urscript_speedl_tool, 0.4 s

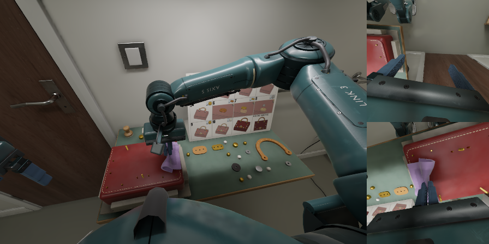R -53 365 247, 0 100 0, -98 0 -18, 4. L -392 309 129, -1 100 0, -100 -1 -1, 110. Base. Head -10 43. Camera 482, 0 68 73, 100 0 0

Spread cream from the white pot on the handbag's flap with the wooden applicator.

speedl(in_tool([0.053, -0.151, 0.011, 0.00, 0.01, 0.03]), a=5) # right
rq_move(255) # right
speedl(in_tool([0.000, 0.000, 0.000, 0.00, 0.00, 0.00]), a=5) # left
rq_move(0) # left
set_base([0.000, 0.000, 0.000])
set_head([0.00, 0.00])
